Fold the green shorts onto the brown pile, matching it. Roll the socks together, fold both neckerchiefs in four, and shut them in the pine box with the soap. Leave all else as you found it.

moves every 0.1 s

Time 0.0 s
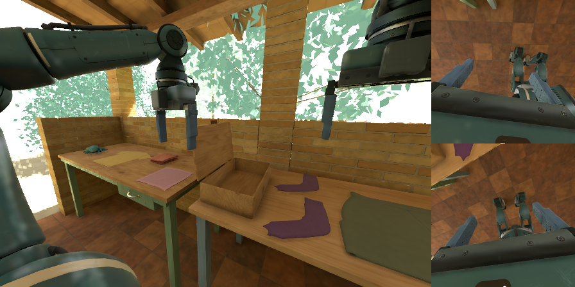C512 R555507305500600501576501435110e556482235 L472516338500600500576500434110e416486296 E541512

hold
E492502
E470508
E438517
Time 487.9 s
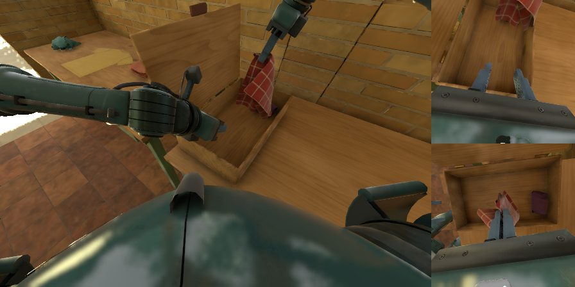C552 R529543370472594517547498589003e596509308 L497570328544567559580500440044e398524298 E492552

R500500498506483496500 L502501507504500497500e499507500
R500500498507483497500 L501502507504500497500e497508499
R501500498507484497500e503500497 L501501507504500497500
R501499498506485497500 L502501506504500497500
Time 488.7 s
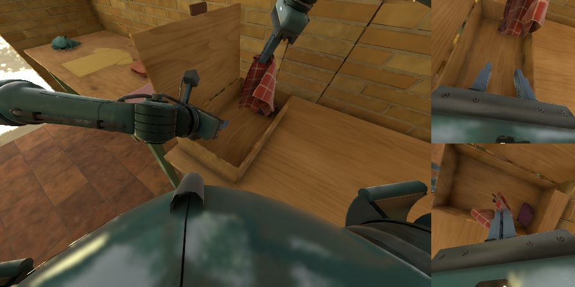C552 R529543368473594520507481598003e598509307 L498571333549558565580500440044e397529297 E492552

hold
R500500500500500500500
hold
L500500500
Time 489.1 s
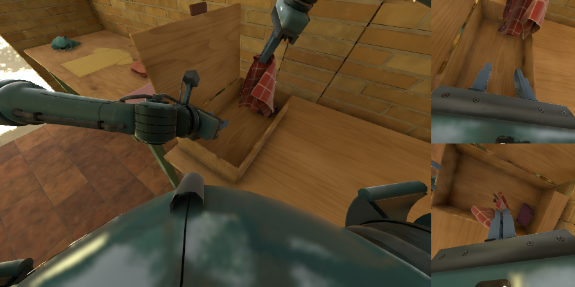C552 R529543368473594520506481598003e598509307 L498571333549558566580500440044e397529297 E492552

hold
hold
hold
hold
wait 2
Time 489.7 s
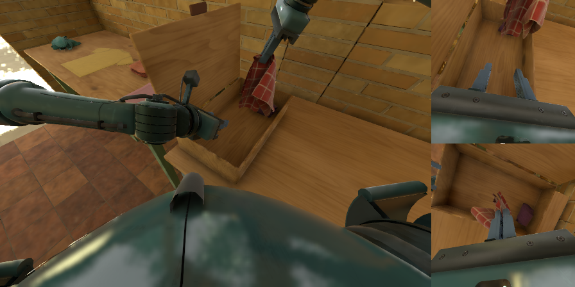C552 R529543368473594520506481598003e598509307 L498571333549558566580500440044e397529297 E492552

hold
hold
hold
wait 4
L504498503499501499500
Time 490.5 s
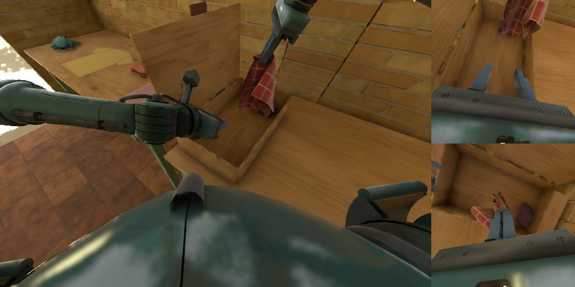C552 R529543368473594520506481598003e598509307 L499571334549558565580500440044e397529297 E492552

L509494507499502498500
L515490511498504498500
L520487514497505498500
L522485515496506498500
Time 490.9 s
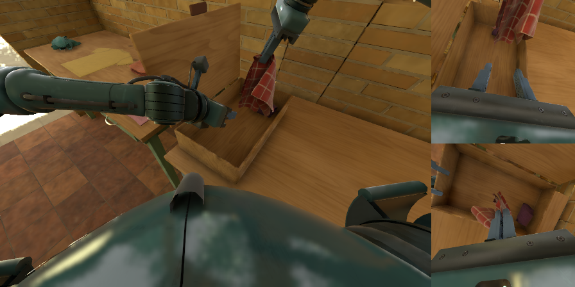C552 R529543368473594520506481598003e598509307 L506566339554559560576496435044e400527299 E492552

L522485515496506497497e515487506
L521485516497506497500e513487505
L521486515497506497500
L521485515496505497500
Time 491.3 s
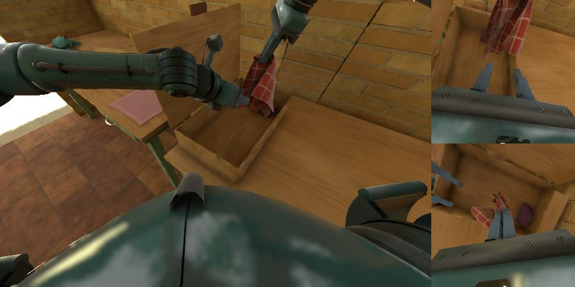C552 R529543368473594520506481598003e598509307 L515560345562559552570489429041e407522302 E492552

L520486515496505498500
L516489512497505498500
L511492508
L506496504500501499500
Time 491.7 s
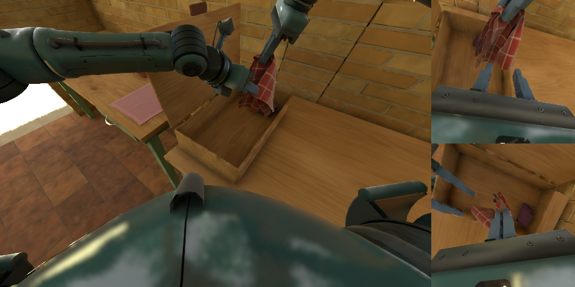C552 R529543368473594520506481598003e598509307 L521556350566560546566484426041e412520304 E492552

hold
hold
L499500500
L499500500500500500497
L503503502
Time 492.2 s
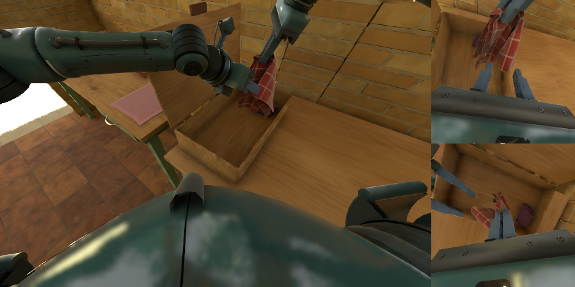C552 R529543368473594520506481598003e598509307 L521555350566559546565485426039e413520304 E492552

L508508506
L511511508
L511510508
L511510508e512503504
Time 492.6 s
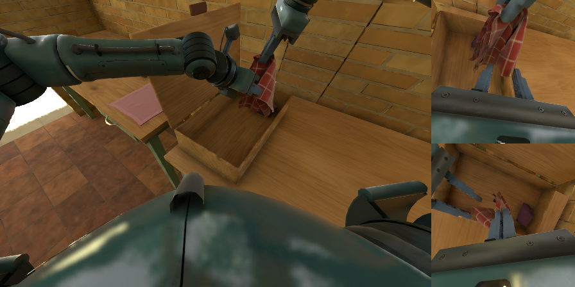C552 R529543368473594520506481598003e598509307 L525559353566559546565484426038e417522306 E492552

L511510508
L508507506500500500497
L503503502
hold
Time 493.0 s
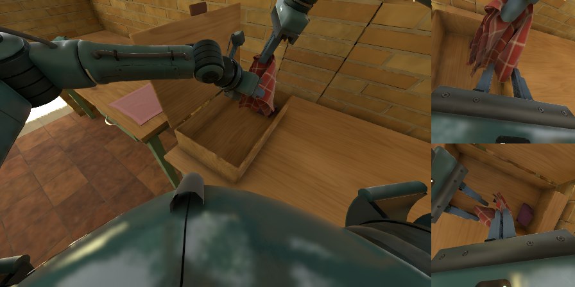C552 R529543368473594520506481598003e598509307 L528562355566559546565484426035e421523307 E492552

hold
hold
hold
L500500500500500500465
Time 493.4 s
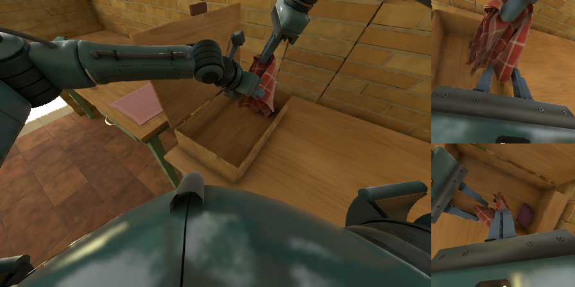C552 R529543368473594520506481598003e598509307 L528562355566559546565484426035e421523307 E492552

hold
hold
hold
hold
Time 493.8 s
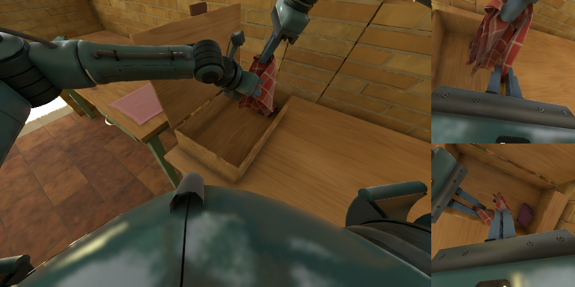C552 R529543368473594520506481598003e598509307 L528562355566559546565484426010e421523307 E492552

hold
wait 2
R500500500499502500500 L500500499499500501500
R501501500498505501500 L499499499499499502500
R502501500497509501500 L498498498498499503500
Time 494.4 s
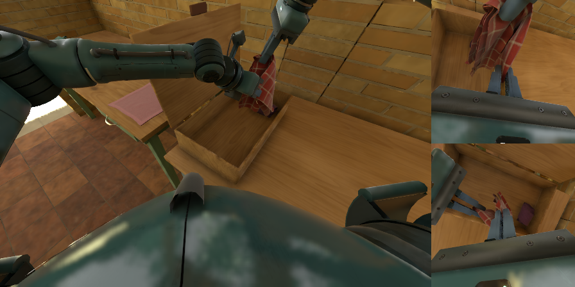C552 R529543368473594520509482598003e598509307 L528562355565561546566485426009e421523307 E492552

R502501500496512502500 L498499496497499504500
R502501500495514502500 L497498496497498505500
R503502500495516502500 L496498496497497506500
R503502499494517503500 L496498495497497506500
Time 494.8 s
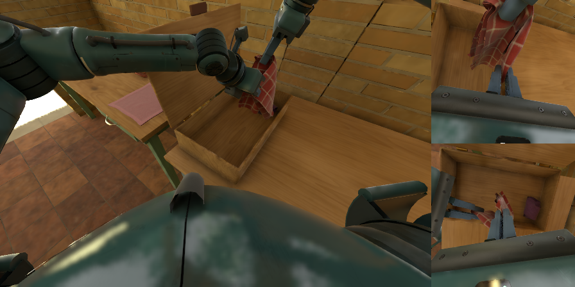C552 R530544368474595519530489595003e598509307 L527561353559567544569486429009e423519307 E492552

R502502499494517503500 L497498494497498506500
R502502500494517503500e499496499 L497498494496498506500
R502502500494518502500 L496498495496498506500
R502502499494518502500 L496497496496498506500
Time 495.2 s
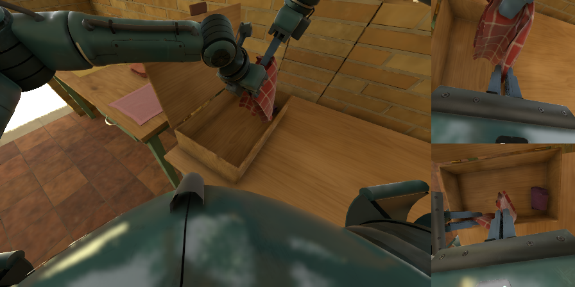C552 R531545368475595517554499584003e597508307 L525561351552574543572489432009e425515306 E492552

R502502499494517503500 L497497495497498506500
R502502499494517503500 L497498494497498506500
R502502499494517503500 L496498495497497506500
R502502499495517502500 L496497495496497505500
